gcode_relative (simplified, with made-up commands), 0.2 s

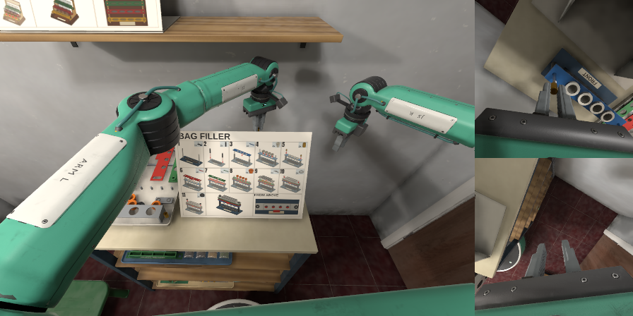R 616 -418 158, 1 0 -100, 53 -85 0, 27. L 715 -135 185, 0 0 -100, -39 92 0, 12. Base. Camera 136 -10 625, 69 -6 -72, -8 -100 0

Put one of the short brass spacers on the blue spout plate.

T1 G91 G1 X-0.4 Y-0.1 Z0.2
T2 G91 G1 X-0.8 Y0.3 Z-5.1 A0.0 B0.0 C0.0 S0.0
